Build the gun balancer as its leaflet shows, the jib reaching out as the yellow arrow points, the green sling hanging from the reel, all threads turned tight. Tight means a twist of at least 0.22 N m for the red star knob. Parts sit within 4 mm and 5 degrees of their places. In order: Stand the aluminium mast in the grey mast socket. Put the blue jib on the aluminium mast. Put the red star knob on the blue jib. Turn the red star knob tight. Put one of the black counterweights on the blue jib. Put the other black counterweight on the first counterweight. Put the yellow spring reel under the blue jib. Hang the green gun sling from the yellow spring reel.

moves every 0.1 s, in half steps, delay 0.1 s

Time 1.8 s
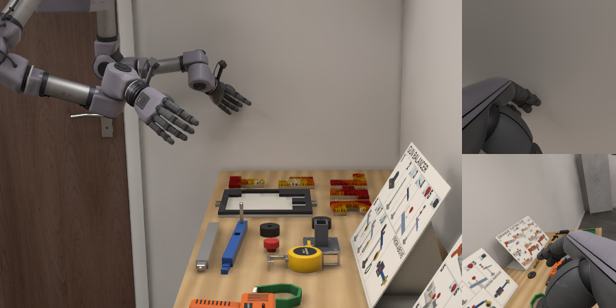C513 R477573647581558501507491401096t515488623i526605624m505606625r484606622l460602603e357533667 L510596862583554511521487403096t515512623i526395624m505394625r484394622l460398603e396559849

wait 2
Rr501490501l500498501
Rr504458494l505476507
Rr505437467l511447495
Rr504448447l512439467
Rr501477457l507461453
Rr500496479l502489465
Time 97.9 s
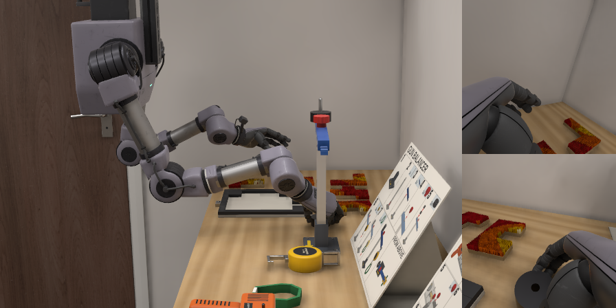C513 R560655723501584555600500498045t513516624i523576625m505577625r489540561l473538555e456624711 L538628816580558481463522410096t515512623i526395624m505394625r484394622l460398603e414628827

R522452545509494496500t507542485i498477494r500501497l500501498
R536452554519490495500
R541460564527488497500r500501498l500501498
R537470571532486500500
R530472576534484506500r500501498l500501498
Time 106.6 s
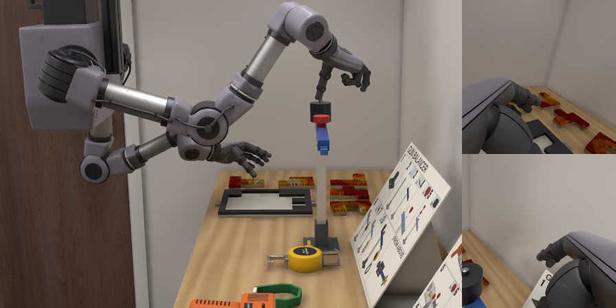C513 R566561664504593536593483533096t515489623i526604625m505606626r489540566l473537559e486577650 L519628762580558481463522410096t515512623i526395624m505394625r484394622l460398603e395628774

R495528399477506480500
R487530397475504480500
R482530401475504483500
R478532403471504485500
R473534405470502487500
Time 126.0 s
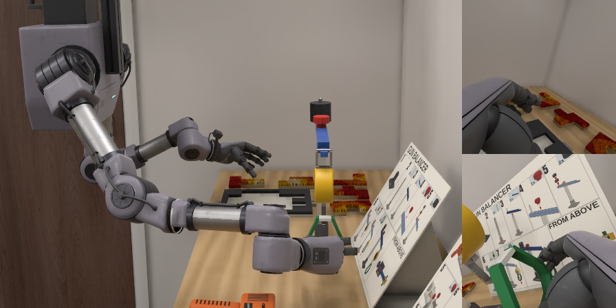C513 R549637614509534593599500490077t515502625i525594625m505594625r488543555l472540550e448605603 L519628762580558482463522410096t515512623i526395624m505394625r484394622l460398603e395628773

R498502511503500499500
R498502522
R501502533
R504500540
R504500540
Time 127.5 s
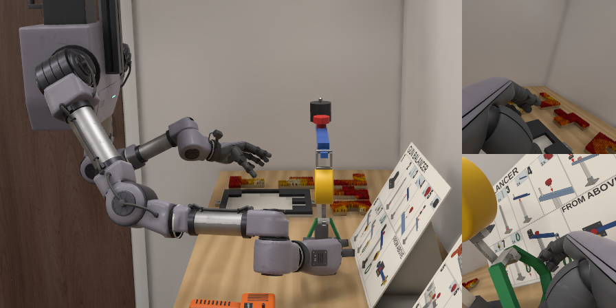C513 R550643626510533594599500490077t516502625i525594625m505594625r488543555l472540550e447610609 L519628762580558482463522410096t515512623i526395624m505394625r484394622l460398603e395628773

hold
R500500500500502500500t501524500i499488501m500488500
Rt501500500i500500501m500499500
Rt501500500i500501500m500501500
Rt501500500
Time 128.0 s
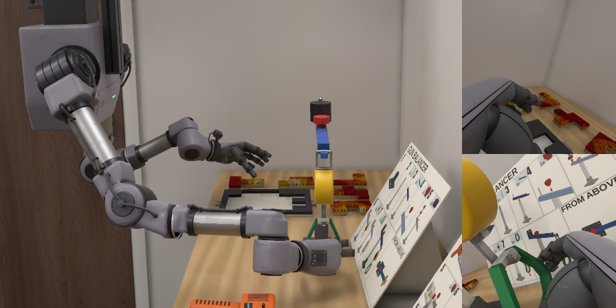C513 R550643626510533594599500489081t515499624i525595626m505595625r488543555l472540550e446610609 L519628762580558482463522410096t515512623i526395624m505394625r484394622l460398603e395628773

Rt500501500i500501500m500501500
Rt500500501i500501500m500501500
Rt500496500i500505500m500505500
R500498496t500492500i501506500m500508500r500498504l500499504
R498492476t500490498m500509500r500497506l501498506
R495484453i500504499r500499506l501498507
R494480440i500503499r500499506
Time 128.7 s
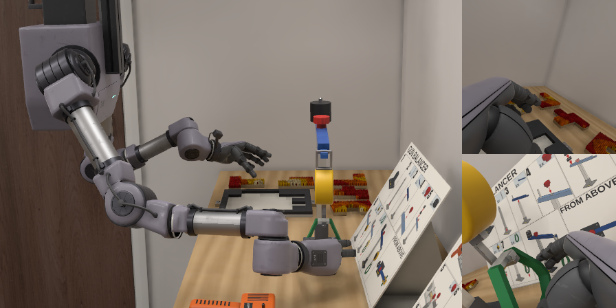C513 R550642622510533594599500489096t515490623i526603625m505605625r488541560l473538555e447608607 L519628762580558482463522410096t515512623i526395624m505394625r484394622l460398603e395628773

R492476439r500499505l500500503
R488460442
R484442444l500500501
R471432450
R459432455
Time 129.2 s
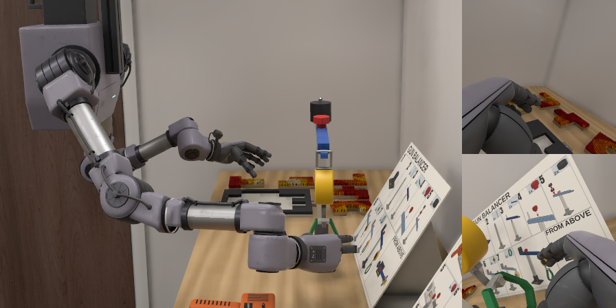C513 R546631607510533594599500489096t515488623i526606624m505606625r489540566l473538559e443602596 L519628762580558481463522410096t515512623i526395624m505394625r484394622l460398603e395628774

R453456458502498501500
R457484463
R477498480
hold
R500500500
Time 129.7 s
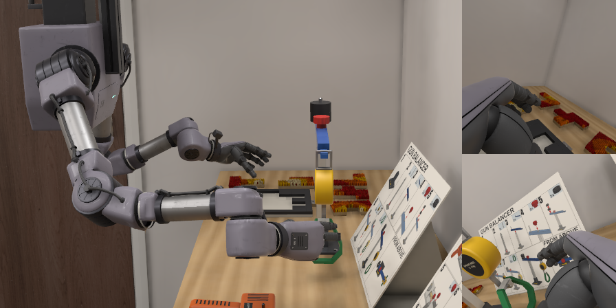C513 R537623598510533594599500490096t515488623i526606624m505606625r489540566l473538559e434600588 L519628762580558481463522410096t515512623i526395624m505394625r484394622l460398603e395628773

hold
hold
hold
hold
hold
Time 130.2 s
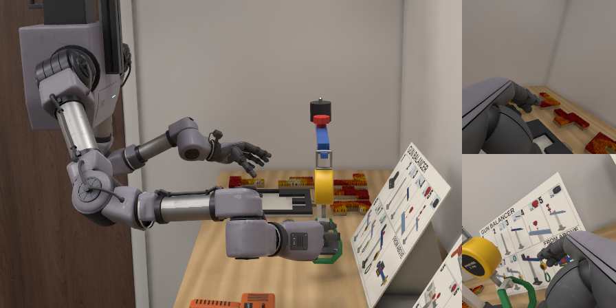C513 R537623598510533594599500490096t515488623i526606624m505606625r489540566l473538559e434599588 L519628762580558482463522410096t515512623i526395624m505394625r484394622l460398603e395628773

hold
hold
hold
hold
hold
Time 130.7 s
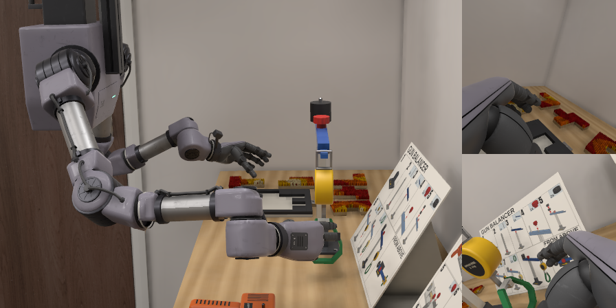C513 R537623598510533594599500490096t515488623i526606624m505606625r489540566l473538559e434600588 L519628762580558482463522410096t515512623i526395624m505394625r484394622l460398603e395628773

hold
hold
hold
hold
hold
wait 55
done
